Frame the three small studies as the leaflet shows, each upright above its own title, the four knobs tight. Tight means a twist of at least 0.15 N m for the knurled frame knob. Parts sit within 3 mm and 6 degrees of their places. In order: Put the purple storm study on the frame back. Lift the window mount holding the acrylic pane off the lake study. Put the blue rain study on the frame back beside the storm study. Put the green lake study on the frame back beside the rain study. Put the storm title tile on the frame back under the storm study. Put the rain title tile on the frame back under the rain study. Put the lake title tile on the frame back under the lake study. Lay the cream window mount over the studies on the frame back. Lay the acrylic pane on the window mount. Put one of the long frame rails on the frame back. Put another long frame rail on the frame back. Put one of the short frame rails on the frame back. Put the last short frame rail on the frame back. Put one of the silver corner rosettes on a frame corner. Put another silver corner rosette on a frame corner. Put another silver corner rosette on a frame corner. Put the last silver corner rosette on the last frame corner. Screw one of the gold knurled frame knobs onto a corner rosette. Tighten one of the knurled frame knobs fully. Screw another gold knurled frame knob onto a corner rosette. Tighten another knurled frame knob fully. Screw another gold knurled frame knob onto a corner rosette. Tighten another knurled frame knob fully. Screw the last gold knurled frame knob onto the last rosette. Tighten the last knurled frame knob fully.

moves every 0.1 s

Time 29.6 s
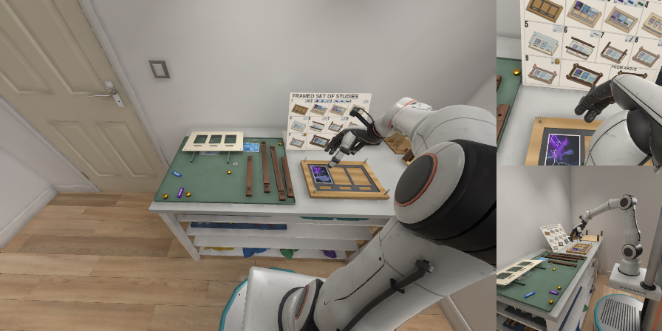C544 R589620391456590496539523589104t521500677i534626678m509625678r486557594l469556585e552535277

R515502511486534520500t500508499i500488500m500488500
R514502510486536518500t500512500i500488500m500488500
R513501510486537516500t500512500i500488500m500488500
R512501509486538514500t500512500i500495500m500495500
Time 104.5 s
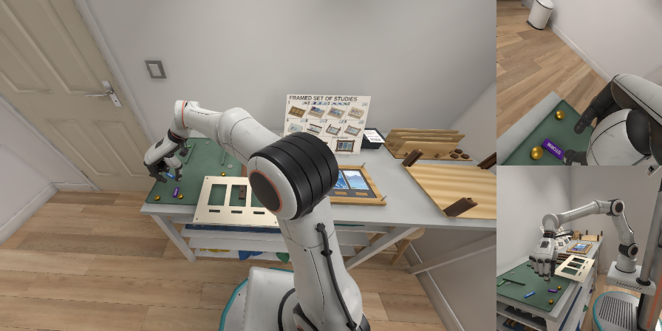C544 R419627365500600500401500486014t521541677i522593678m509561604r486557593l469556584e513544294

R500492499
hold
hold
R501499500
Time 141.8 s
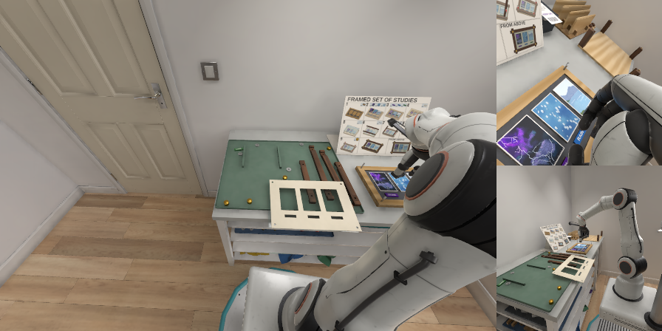C544 R652625365501600502599498515012t524542654i524591657m509562605r486557594l469556584e555535277

R442500524500484501500t501500500i500498499r500499500
R441499525500484501500t501503499i501496499m500500498r500500498l501500498
R441499525500484501500t500501500i500500499m500500501r500501500l501499500
R441500525500484502500i500501500m500500501
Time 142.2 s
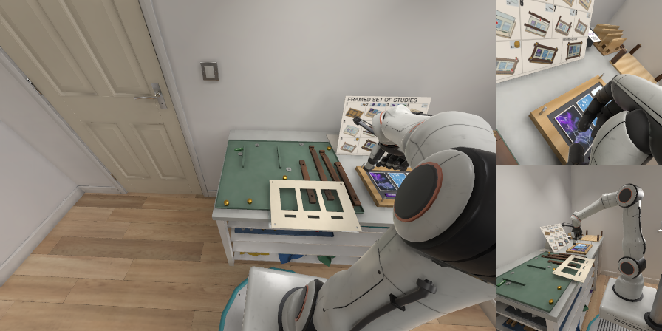C544 R627625376502600501593498538010t525544654i525588656m509562604r486557592l470556583e548533272

R441500525500484502500
R441500525500484502500
R442500525500484502500
R442500525500484502500
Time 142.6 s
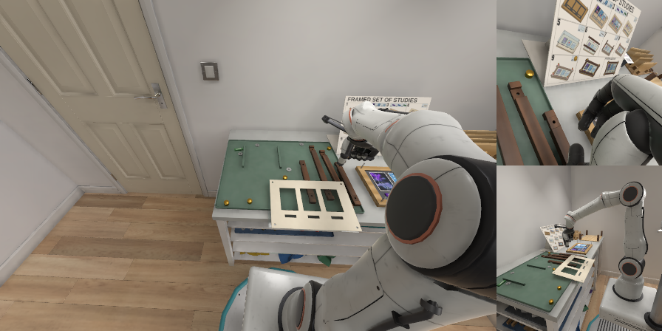C544 R602625387501600501581499558011t524543655i525590656m509562605r486557594l470555584e544533270

R441500525501484501500
R441500525501484501500
R442500525500484502500
R442500526500484502500
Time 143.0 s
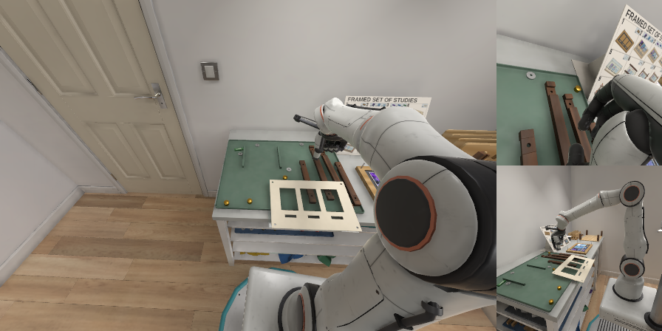C544 R577625398501600500565499576011t524543655i525590656m509562605r486557594l470555584e542533272

R442500525501484502500
R442500525501484502500
R441499525500484502500
R442500525500484501500
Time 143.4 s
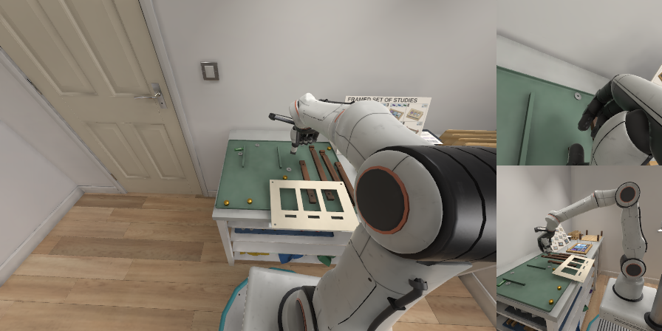C544 R551625409501600500545500589011t524543655i525590656m509562605r486557594l470555584e540534278

R442500525501484501500
R442500525501484502500
R442500526501484502500
R443500525501484502500
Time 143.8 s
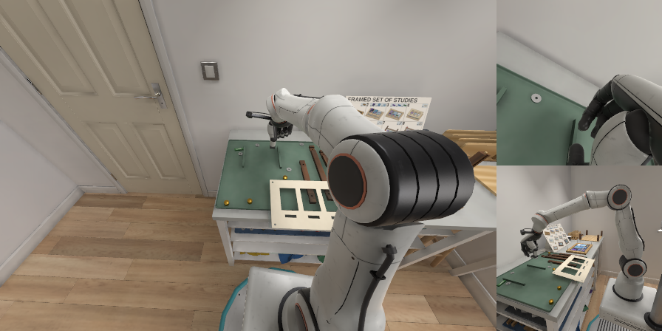C544 R526625420501600500523500597011t524543655i525590656m509562605r486557594l470555584e536537288

R441500525501484502500
R442500525501484501500
R442500525501484501500
R448503523501486502500
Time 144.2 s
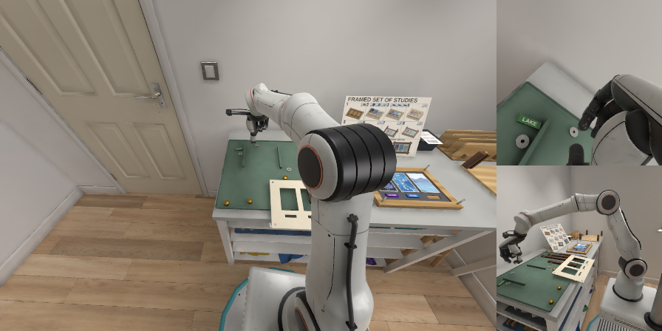C544 R504625429502600499502501600011t524543655i525590656m509562605r486557594l470555584e530543300

R456507520501488502500
R468514514501491502500
R481519508501495502500
R492519504501498502500
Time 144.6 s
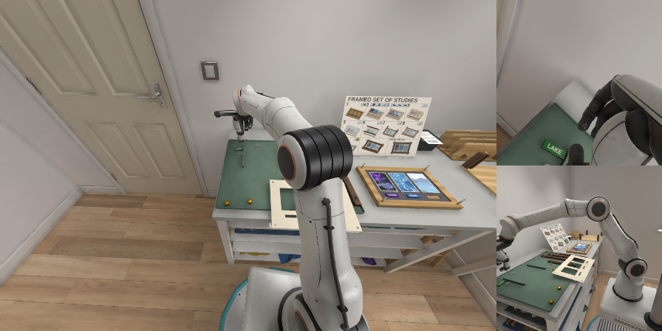C544 R486630437501600499485501599011t524543655i525590656m509562605r486557594l470555584e525549309

R498514502
R501508500501500501500
hold
hold
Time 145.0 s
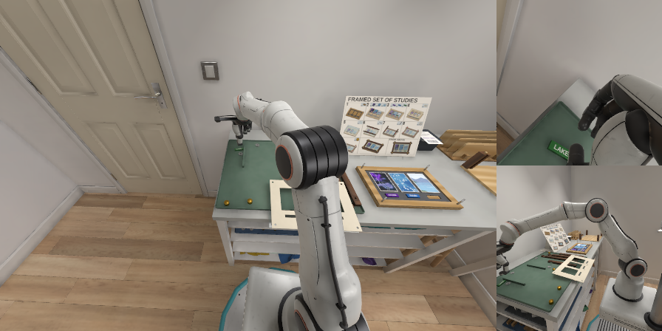C544 R485635438500600500485500599011t524543655i525590656m509562605r486557594l470555584e525550310

hold
R501499499
R501501499
R501505498
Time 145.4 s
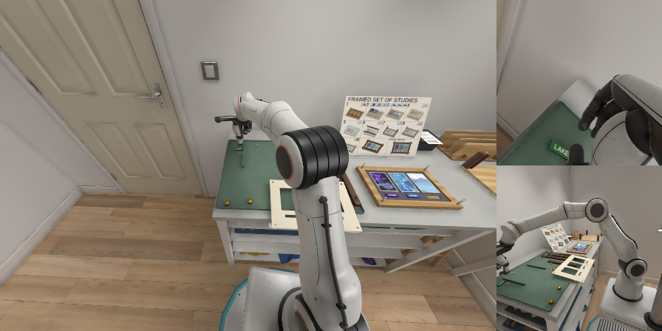C544 R485636438500600500485500599011t524543655i525590656m509562605r486557594l470555584e525550310

R501512498500499500500
R501520497
R502523496500499500500
R502522496
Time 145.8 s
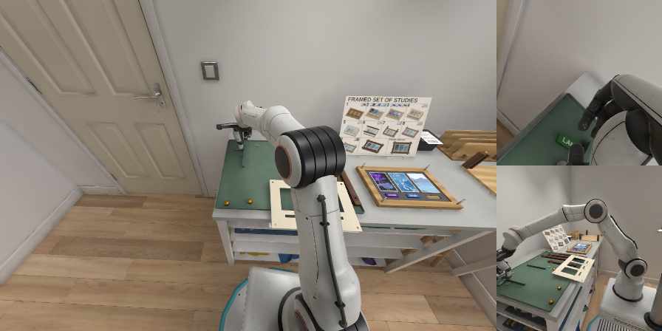C544 R486644437501600500483500599011t524543655i525590656m509562605r486557594l470555584e525551311

R502517498
R501513499
R500508499
R500505498
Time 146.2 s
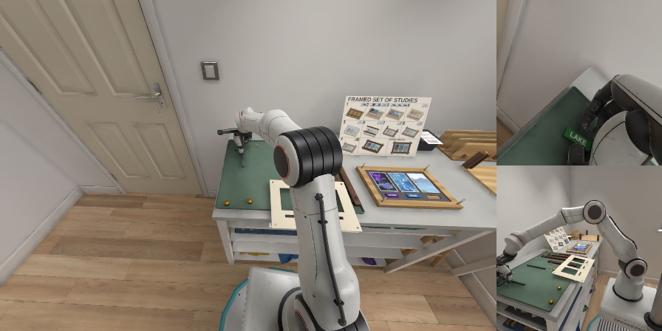C544 R486650437500600500483500599011t524543654i525590656m509562605r486557594l470555584e524552312

hold
R501502499
hold
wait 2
R501499498
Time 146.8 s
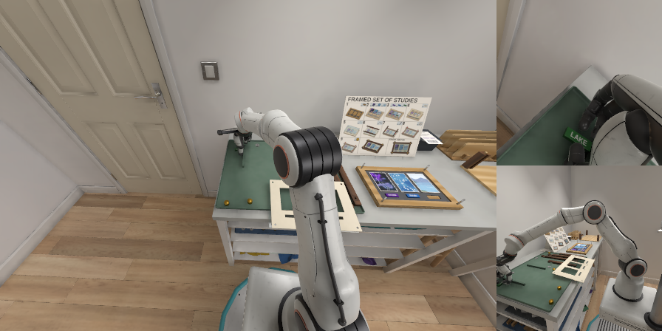C544 R486650437500600500483500599010t524544654i525590656m509562605r486557594l470555584e524552312

R501497498t500501501i500498500
R501496499t500504501i500496501
Ri500496500
Rt500504500i500495500
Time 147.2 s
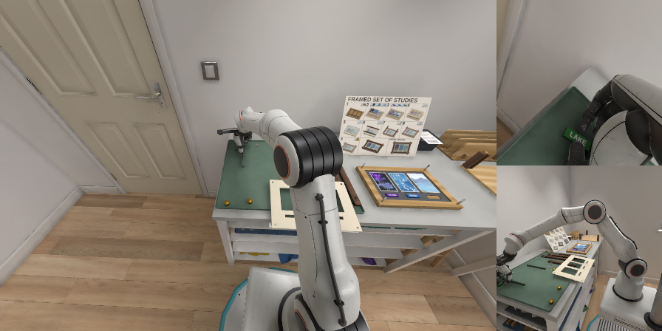C544 R486649437500600500483500599006t524547655i525587657m509562605r486557594l470555584e524552312

Rt500503500i501495500
Ri501495500
Rt500503500i501495500
Rt500504500i500495500
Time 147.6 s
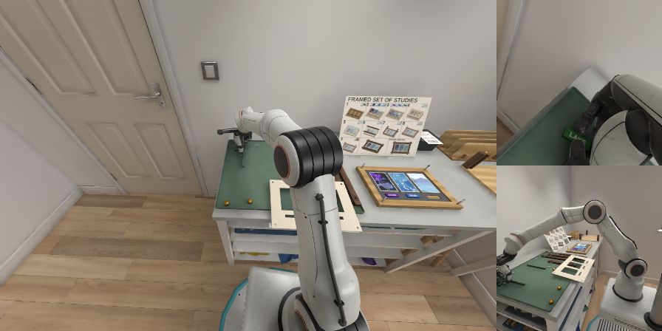C544 R486649437500600500483500599000t524550655i526581657m509562605r486557594l470555584e524552312

Rt500500499i500499499
Rt500502498i500497498m500500498r500500499l500501499
Rt501504497i501496497m500499495r500500496l501500496
R501496499l501501496
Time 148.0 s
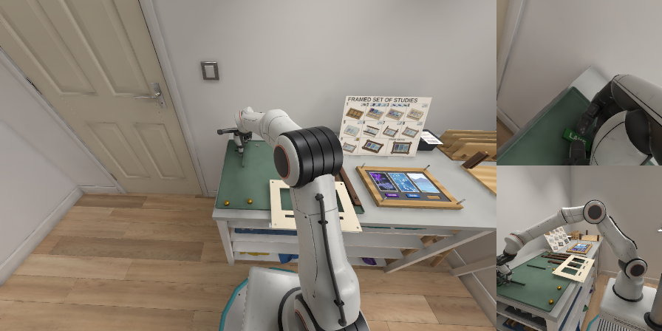C544 R486649437500600500483500599000t524549655i526581657m509562603r486557592l470556583e524552312

R501491499t501506498i501495498m500500495r500500496l501501496
R500481499m500500495r500500496l501501496
R500473499r500500496
R501472499500499500500m500500496r500501496l500501497
